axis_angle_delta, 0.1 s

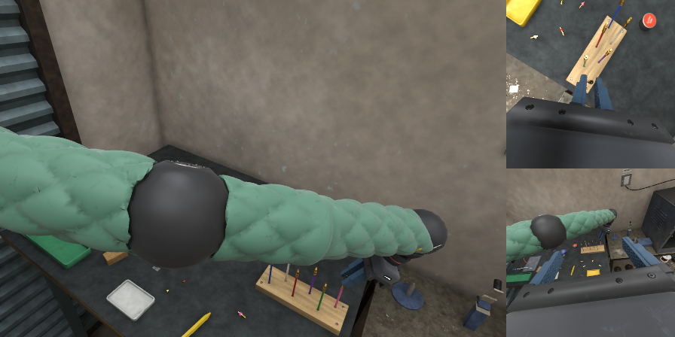R 635 -123 560, 53 78 -34, 83 -55 5, 110. L 953 254 144, -48 14 -87, 28 96 0, 15. Camera 648 -154 727, 12 83 -54, 99 -11 6

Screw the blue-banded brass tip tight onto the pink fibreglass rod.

right position: 0.1 0.1 0.0; rotation: 0.09 0.66 0.75 0.1
left position: 0.0 0.2 -0.1; rotation: -0.01 0.01 1.00 29.5
